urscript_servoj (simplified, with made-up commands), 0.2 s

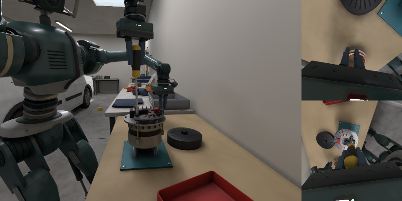R joints 138 15 -121 93 -43 77 106, 419 -37 359, 0 2 -100, -72 -70 -1, 29. L joints 103 54 -118 100 -85 71 -7, 463 285 131, 0 1 -100, -78 -63 0, 15. Torso joints 403. Base. Camera 588 -521 327, -23 95 -19, 97 24 0
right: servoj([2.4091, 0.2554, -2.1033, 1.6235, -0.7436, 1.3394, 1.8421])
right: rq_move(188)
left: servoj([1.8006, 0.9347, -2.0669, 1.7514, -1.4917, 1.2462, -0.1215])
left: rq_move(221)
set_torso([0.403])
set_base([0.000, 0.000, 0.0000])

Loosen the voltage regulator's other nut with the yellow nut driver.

right: servoj([2.3359, 0.2911, -2.0228, 1.6318, -0.8242, 1.3774, 1.3872])
right: rq_move(255)
left: servoj([1.7998, 0.9327, -2.0666, 1.7480, -1.4903, 1.2465, -0.1230])
